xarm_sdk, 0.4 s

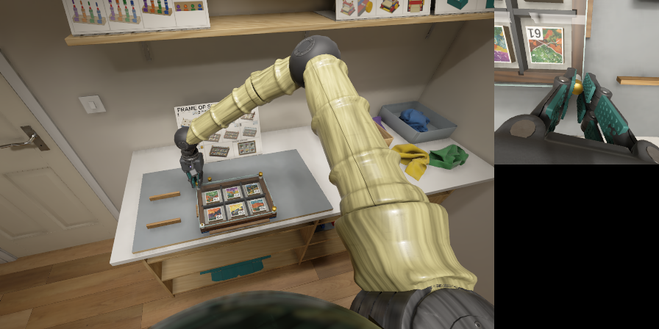R 781 -87 946, 0 0 -100, 43 90 0, 14. Base. Head -24 44. Camera 125 -34 1651, 66 -29 -70, -41 -91 0
arm.set_servo_cartesian([780.7, -87.4, 946.1, 179.8, 0.1, 154.7])
arm.set_gripper_position(105)
base.move(0.0, 0.0, 0.0)
head.move(-23.9, 44.2)

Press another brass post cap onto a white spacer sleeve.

arm.set_servo_cartesian([781.6, -87.8, 936.4, 179.8, 0.2, 154.7])
arm.set_gripper_position(0)
head.move(-23.8, 44.2)
